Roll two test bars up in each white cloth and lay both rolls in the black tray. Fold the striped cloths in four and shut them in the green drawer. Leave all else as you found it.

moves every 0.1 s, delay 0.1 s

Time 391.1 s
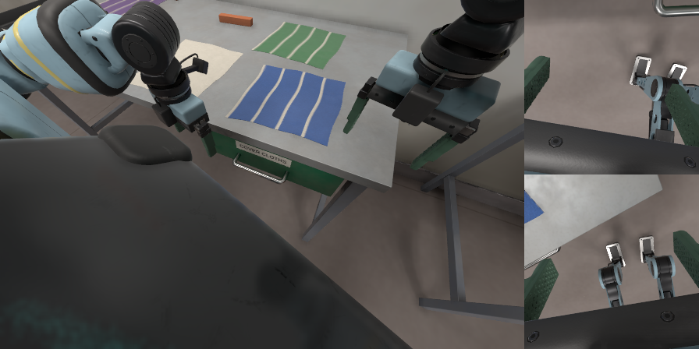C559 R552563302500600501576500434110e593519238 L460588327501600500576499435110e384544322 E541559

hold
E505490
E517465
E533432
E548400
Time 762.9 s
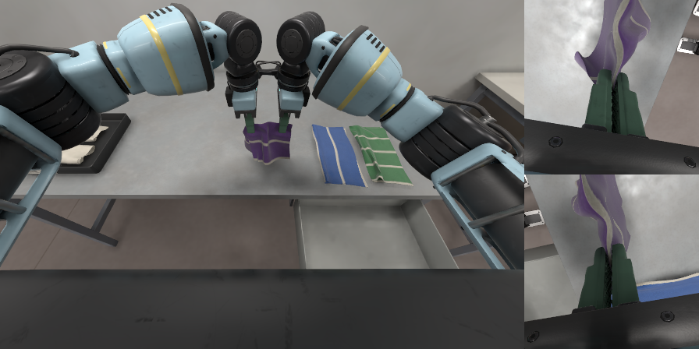C555 R515588351493600500501500600004e575555302 L493589351507600500499500400003e428536303 E500555

hold
hold
B500499500
B499495500
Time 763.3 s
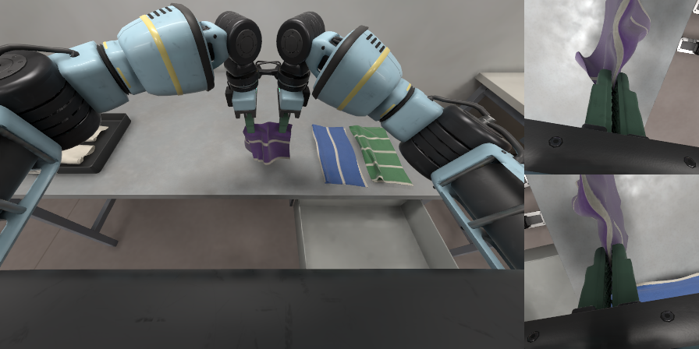C555 R515588351493600500501500600004e575555302 L493589351507600500499500400003e428536303 E500555

B497490500
B495485500
B494480500
B493476500
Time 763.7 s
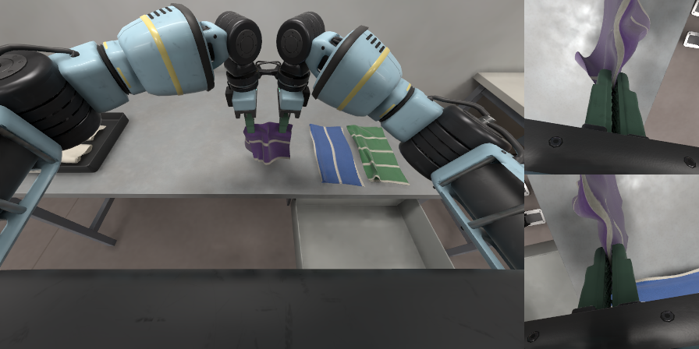C555 R515589351493600500501500600004e575555302 L493590351508600500499500400003e428536303 E500555

B491473501
B490470501
B490467500
B489465500
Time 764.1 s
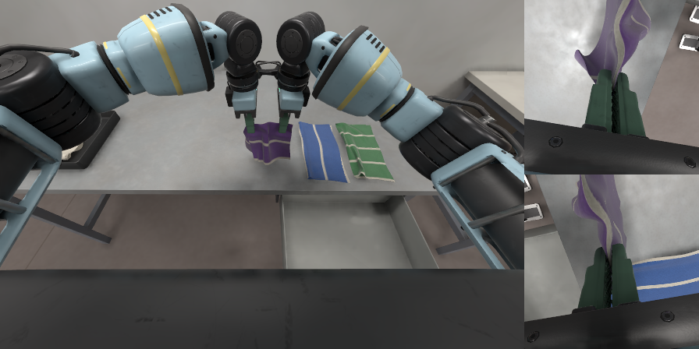C555 R515589351493600500501500600004e575555302 L493590351508600500499500400003e428536303 E500555

B489463500
B489463500
B489464500
B489465501
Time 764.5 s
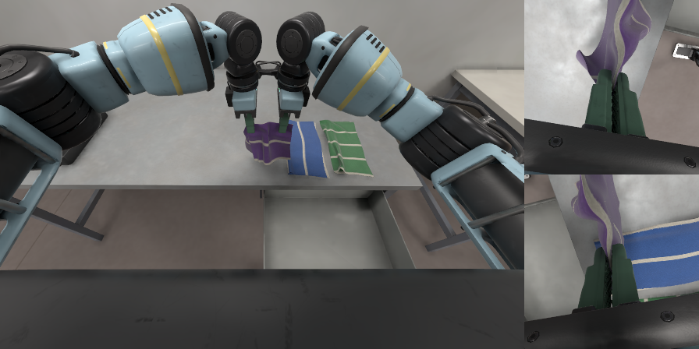C555 R515589351493600500501500600004e575555302 L493589351507600500499500400003e428536303 E500555

B490466501
B490468500
B491471500
B492475500
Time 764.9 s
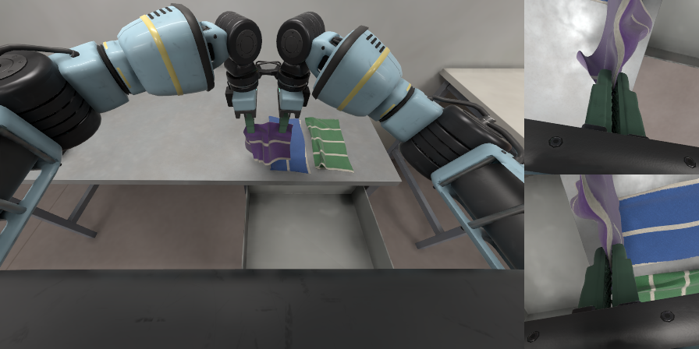C555 R515589351493600500501500600004e575555302 L493589351507600500499500400003e428536303 E500555

B493479500
B495483500
B497487501
B498492500
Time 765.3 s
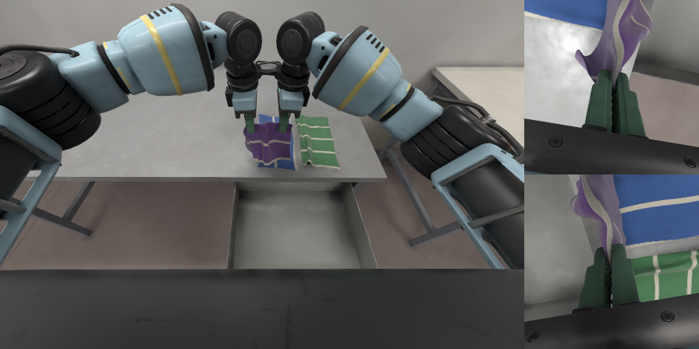C555 R514588351493600500501500600004e575555302 L493589351507600500499500400003e428536304 E500555

hold
hold
hold
hold
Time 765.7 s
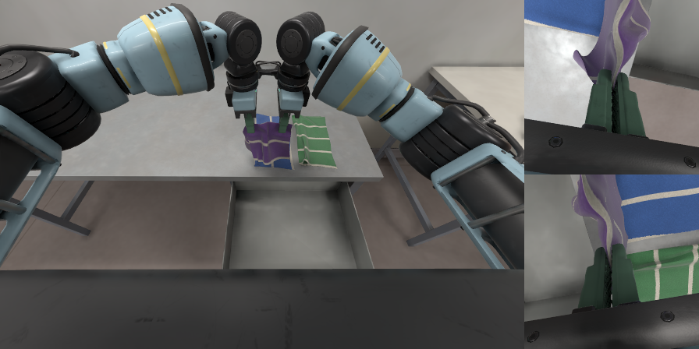C555 R515588351493600500501500600004e575555302 L493589351507600500499500400003e428536304 E500555

hold
hold
R499500496 L499500496
R499500491501500500500e508498499 L498500491501500500500
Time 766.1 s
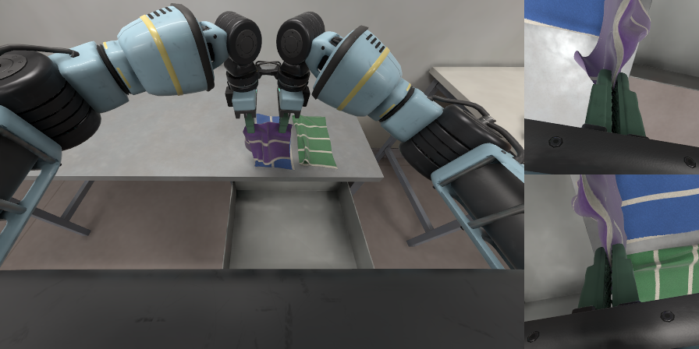C555 R514589351493600500501500600004e575555302 L493589351507600500499500400003e428536303 E500555

R498500484502500500500e514496498 L497500484502500500500
R497499477502500500500e514498498 L497500477502500500500
R496500470502500500500e515501497 L495500470502500501500
R496500466503500500500e517497497 L495500466503500501500
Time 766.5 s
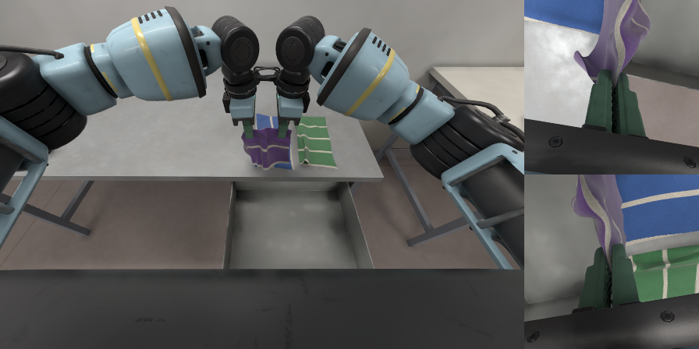C555 R513588344493600503501497600004e579554301 L492590344508600503499503400003e422536303 E500555

R496502465503500500500e515497497 L495502466503500500500
R496505467503500500500 L495506469504500500500
R497513474504499500500 L496513475505500500500
R498520481506499499500 L498521481506500500500
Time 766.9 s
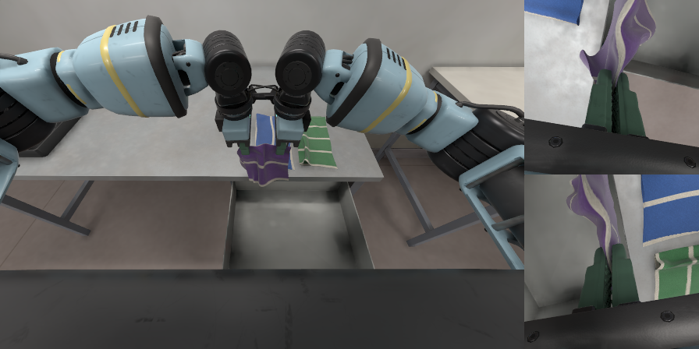C555 R511589330493599508501492600004e586554300 L490590330507599509499509400003e413535300 E500555

R499527488507500500500 L499528487507500500500
R500532492508500500500 L499532492508500500500
R500534496509500500500 L499534496508500500500e500513500
R500533498509500500500 L500533499509500500500
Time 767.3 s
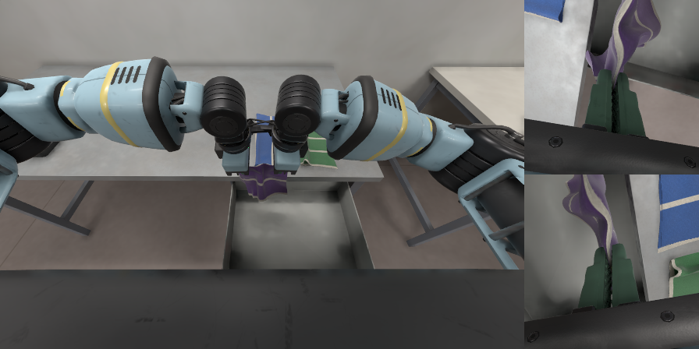C555 R511601323493598519500481598004e589561298 L490602323508598519499519402003e410541300 E500555

R500532499509500500500 L500531501510500500500
R500531501510500500500 L500530502510500500500
R500530502510500500500 L500530502510500500500
R501528502510500500500 L500529502509500500500
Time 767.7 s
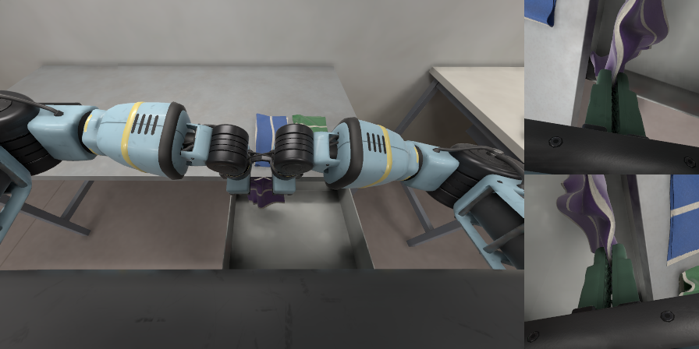C555 R511615323493594532500468595004e591568295 L489616323507594532499533405003e410547299 E500555

R501525502509500500500 L500525503509500500500
R500521502507500500500 L500520503508500500500
R500514502505500500500 L499514501505500500500
R500509501503500500500 L499509501503499500500
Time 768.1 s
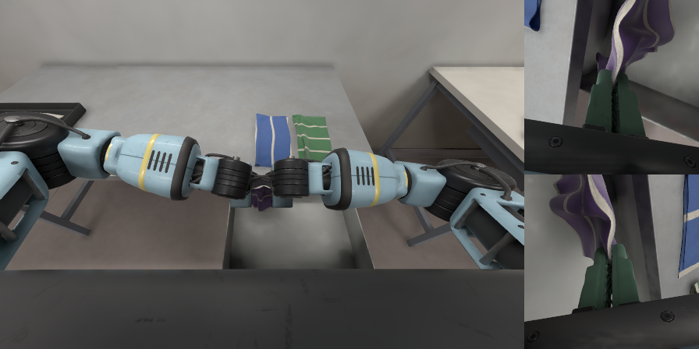C555 R511626324493590544501456590004e591575292 L490627324508589544499544410003e412555299 E500555

R500504500502500500500 Le504499501
L500501500
L500500500
hold
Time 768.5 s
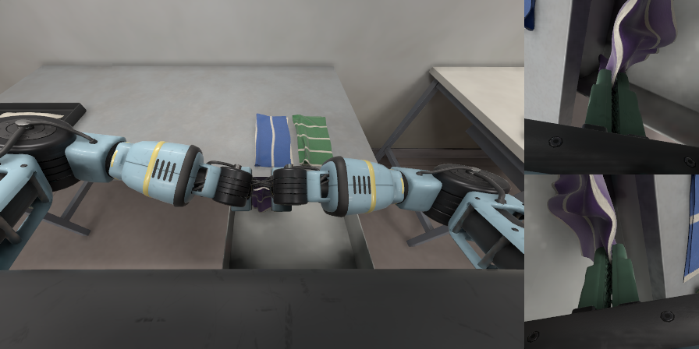C555 R511628324493588547501453588004e591576291 L489629325507588547500547412003e412556299 E500555

hold
hold
hold
hold
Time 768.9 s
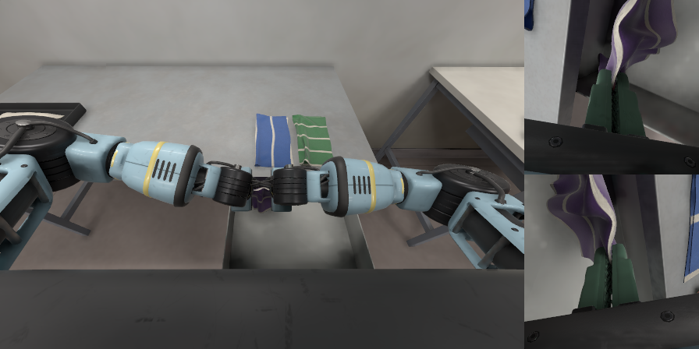C555 R511628324493588547501453588004e591576291 L489629325507588546500547412003e412556299 E500555

hold
hold
hold
hold
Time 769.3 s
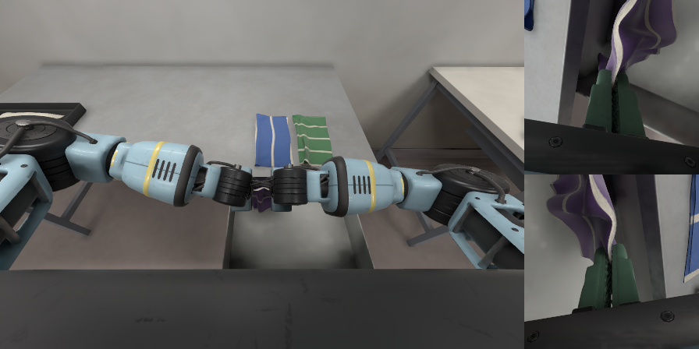C555 R511628324493588547501453588004e591576291 L489629325507588546500547412003e412556299 E500555

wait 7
R501501501502500500500 L500501500502500500500
R501503501503500500500 L500502501503500500500
R500505501505500500500 L499504502505500501500
R500506503508500500500 L499506503508500501500
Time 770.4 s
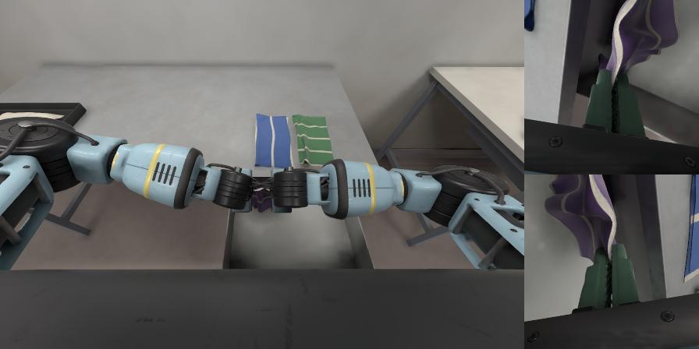C555 R511629325493587549501450587004e592577291 L490630325507587549500549413003e413557299 E500555

R500507503509500500500 L500507503509500500500
R500507503509500499500 L500507503510500500500
R500507503509500499500 L499507503510500500500
R500506503509500500500 L499506503509500500500
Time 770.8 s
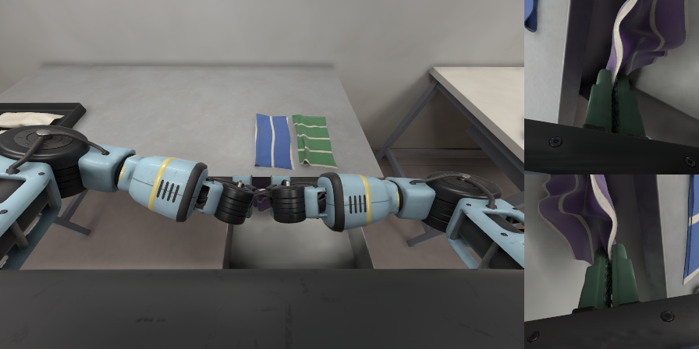C555 R511632326494580560500440580004e591580289 L489633326507579560499561420003e414560299 E500555

R500504502507500500500 L499504502506500500500
R501505498504500500500 L499504498504500500500
R501512481 L499512481
R500520463 L500521463
